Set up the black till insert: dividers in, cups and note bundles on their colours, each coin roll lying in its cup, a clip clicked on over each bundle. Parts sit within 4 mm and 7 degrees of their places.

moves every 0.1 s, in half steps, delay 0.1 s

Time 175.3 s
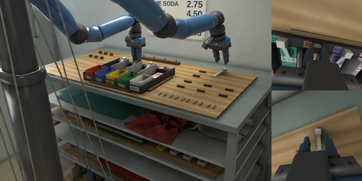C523 R603611592526594523568500427040e526552530 L496616625501600501581499441019e430566582

L505504506
hold
hold
hold
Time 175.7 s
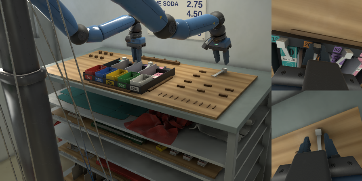C523 R603612592525594523568500427040e526552530 L496616625500600500580500441019e430566582

hold
hold
L505498506
L505494506
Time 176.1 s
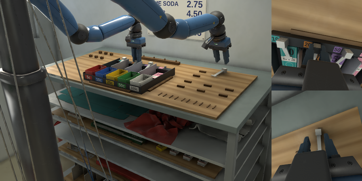C523 R603612592525594523568500427040e526552530 L496616625500600500580500441019e430566582

hold
L505492506
hold
hold
L500500500500500500500
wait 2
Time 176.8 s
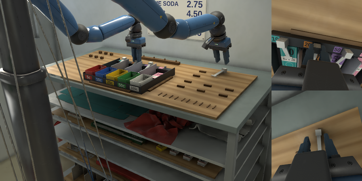C523 R603612593525594523568500427040e526552530 L496616625500600500580500441019e430566582

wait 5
L500500500500500500511
hold
hold
hold
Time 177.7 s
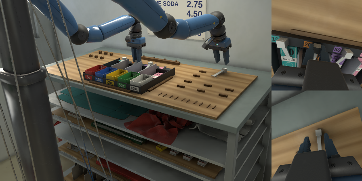C523 R603612593525594523568500427040e526552530 L496616625500600500580500441019e430566581

hold
hold
R497494500 L498492499
R494472505 L499464502501500498500
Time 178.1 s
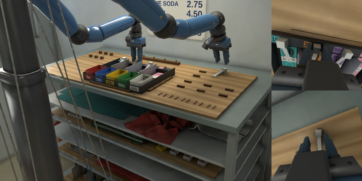C523 R603612593525594523568500427040e525552530 L496616625500600500580500441030e430566582

R484454511499500502500 L494438508502500497500
R465450523495504506500 L472432517508500493500
R447456537492508511500 L446440524513500490540
R436464547489508512500 L425454533518502486540
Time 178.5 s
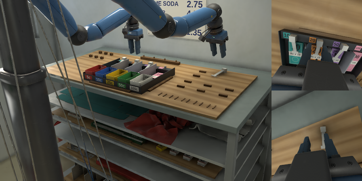C523 R598603596523595520566500425040e524552531 L492604628504600504580499441030e428567582

R431470548488508513500 L414464537521502486540
R434474548489508514500 L408468538522502484540
R443476542492506511500 L411468538522502484540
R458482528494504508500 L418470535521500486540
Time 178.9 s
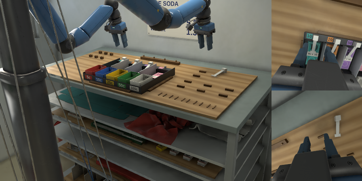C523 R583597607514598511562500421040e522547541 L473595636517597520579499439054e414575577

R474488518496504505500 L427472530520500487533
R487496508498502503500 L446478522514500491500
L468488513509500494500
L487496508
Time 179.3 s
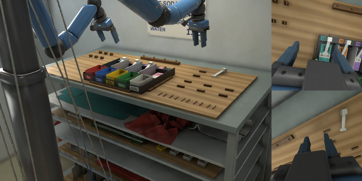C523 R578595611511599508560499420040e520544545 L459590642525591531579499439094e402579572

hold
L500500500
hold
B500499500
B501491500
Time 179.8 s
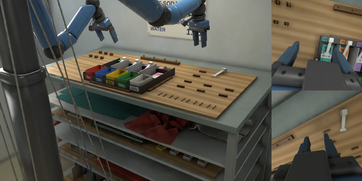C523 R578595611511599508560500420040e521544545 L458590643526591532579500439094e401580571

B501477501
B501463502
B501454502
B502451501
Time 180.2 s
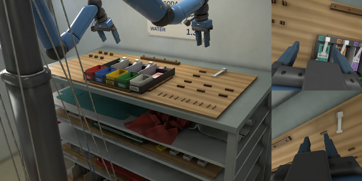C523 R586594606512599507560499420040e532544537 L466590637526591532579499439094e412580563

B502454501
B502463502
B501477502
B500492501
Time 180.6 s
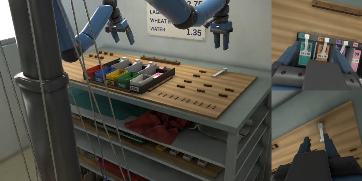C523 R604595594510599508561500421040e546544528 L484589625525591533580500439094e426580554

hold
hold
hold
hold
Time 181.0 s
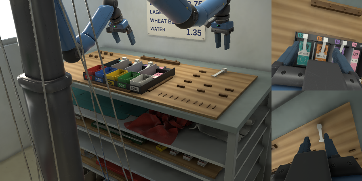C523 R602595595511599508561499421040e545544529 L481590626526591533580499440094e426580554

hold
hold
hold
hold
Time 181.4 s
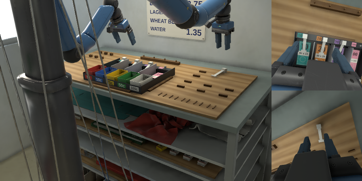C523 R603595594511599508561500421040e546544528 L483590625525591533580500439094e426580554

hold
hold
R501510498e500510500 L501508498e500510500
R502526497e500526500 L501526498e500526500
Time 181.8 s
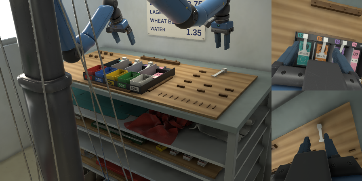C523 R603595595511599508561499421040e546544528 L482590626525591533580499440094e426580554

R501542498e500538500 L501540498e498538499
R499548502e500542500 L500548500e498542496
R499548502e500542500 L499548502e498542496
R500540500e500540500 L499542502e500540500
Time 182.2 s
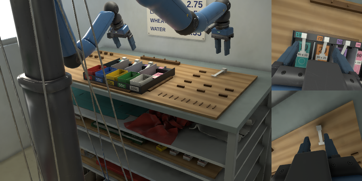C523 R603603594511599508561500421040e546551528 L483598625525591533580500439094e426587553

R500526500e502538501 L500528500e504538505
R500510500e500524500 L501512498e504524505
hold
L498498499
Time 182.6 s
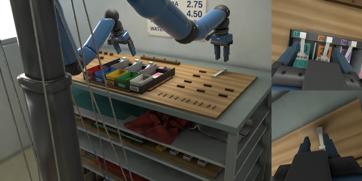C523 R603610594511599508561500421040e546558528 L483604625525591533580500439094e426595554

hold
hold
R502516491
R504532485
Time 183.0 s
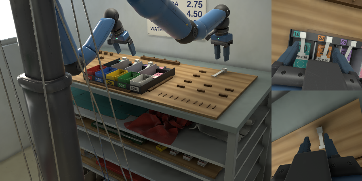C523 R603610594511599508561500421040e546559528 L482604625525591533580499440094e426595554

R504534485
R502528487
R500516493500502500500
hold
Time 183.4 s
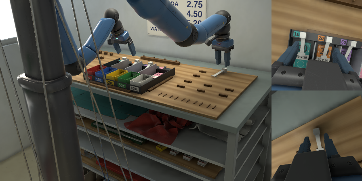C523 R604617591511599508561500420040e545561526 L483604625525591533580500440094e426595554

hold
hold
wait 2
R501498498
hold
